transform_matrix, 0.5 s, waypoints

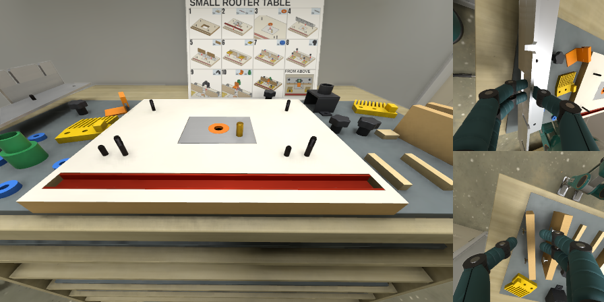R 365 -437 106, -1 1 -100, -36 93 1, 36, tips 0 -27 146, 12 26 147, -12 26 147. L 501 486 108, 5 -39 -92, 11 -91 39, 1, tips 0 10 144, 12 -8 146, -12 -8 146. Base. Head 0 38. Camera 190 0 180, 79 0 -62, 0 -100 0
right matrix: -0.935 -0.355 -0.008 0.365 -0.355 0.935 0.007 -0.437 0.005 0.009 -1.000 0.106; gripper: 0.036; thumb: 0.000 -0.027 0.146; index: 0.012 0.026 0.147; middle: -0.012 0.026 0.147
left matrix: 0.992 0.114 0.046 0.501 0.123 -0.915 -0.385 0.486 -0.001 0.388 -0.922 0.108; gripper: 0.001; thumb: 0.000 0.010 0.144; index: 0.012 -0.008 0.146; middle: -0.012 -0.008 0.146
base: 0.000 0.000 0.000
head: -0.001 0.664

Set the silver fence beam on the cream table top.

right matrix: -0.935 -0.355 -0.008 0.365 -0.355 0.935 0.007 -0.438 0.005 0.010 -1.000 0.105
left matrix: 0.933 0.332 0.138 0.496 0.360 -0.856 -0.370 0.404 -0.005 0.395 -0.919 0.171; gripper: 0.000; thumb: 0.000 -0.017 0.127; index: 0.012 0.013 0.135; middle: -0.012 0.014 0.134
